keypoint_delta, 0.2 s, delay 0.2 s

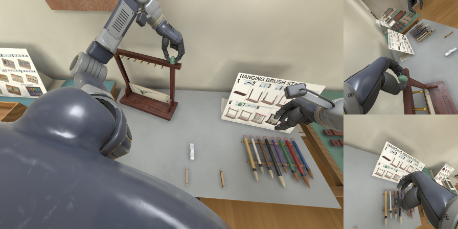R 359 335 183, -1 100 0, 55 1 83, 28, tips 15 25 125, 24 68 126, 6 68 126, -10 40 66, -22 39 60. L 4 304 494, 0 100 -1, -99 0 10, 18, tips 17 -29 124, 24 -62 125, 6 -63 125, -10 -41 57, -22 -41 51. Base. Head 34 57. Camera 675, 0 84 54, 100 0 0

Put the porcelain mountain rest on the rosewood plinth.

R500499500500501500500501500t500500500i500500500m500500500r500500500l500500500 L501500499491500500507501502t500504500i500496500m500496500r501501501l500500501 B500500500
